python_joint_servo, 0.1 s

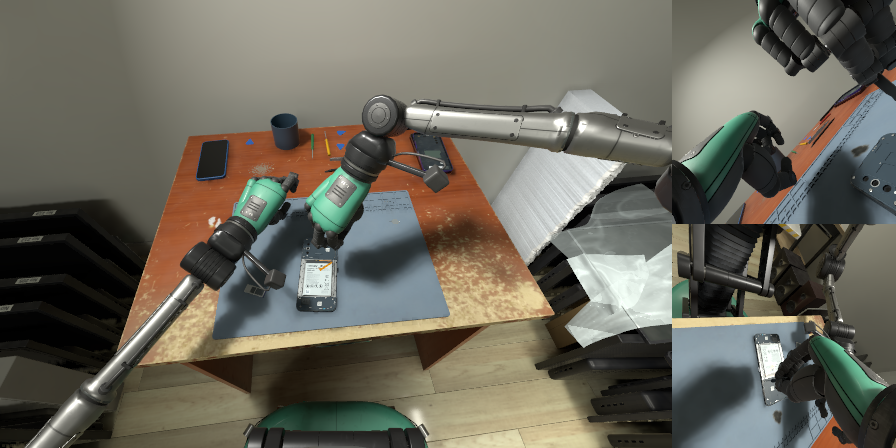R joints 94 30 -99 94 118 -67 -84, 427 -3 842, 12 2 -99, -72 69 -7, 0, tips 13 38 124, 21 48 122, 4 54 123, -9 33 67, -19 34 62. L joints 6 29 -24 111 -5 -8 22, 549 95 824, 73 -26 -63, -52 38 -76, 10, tips 17 -29 107, 18 -65 108, 6 -43 74, -10 -40 66, -21 -40 60. Torso joints 217. Base. Head 0 44. Camera 148 0 1258, 60 0 -80, 0 -100 0
right.servo_j([1.648, 0.532, -1.720, 1.632, 2.053, -1.172, -1.474])
right.gripper.move(0.000)
right.move_thumb(0.013, 0.038, 0.124)
right.move_index(0.021, 0.048, 0.122)
right.move_middle(0.004, 0.054, 0.123)
right.move_ring(-0.009, 0.033, 0.067)
right.move_little(-0.019, 0.034, 0.062)
left.servo_j([0.101, 0.511, -0.413, 1.934, -0.085, -0.145, 0.380])
left.gripper.move(0.010)
left.move_thumb(0.017, -0.029, 0.107)
left.move_index(0.018, -0.065, 0.108)
left.move_middle(0.006, -0.043, 0.074)
left.move_ring(-0.010, -0.040, 0.066)
left.move_little(-0.021, -0.040, 0.060)
torso.move(0.217)
base.move(0.000, 0.000, 0.000)
head.move(0.003, 0.766)

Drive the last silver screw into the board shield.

right.move_thumb(0.011, 0.046, 0.122)
right.move_index(0.020, 0.047, 0.122)
right.move_middle(0.005, 0.049, 0.120)
right.move_little(-0.018, 0.034, 0.063)
left.move_thumb(0.017, -0.028, 0.107)
left.move_ring(-0.010, -0.040, 0.065)
head.move(0.004, 0.766)
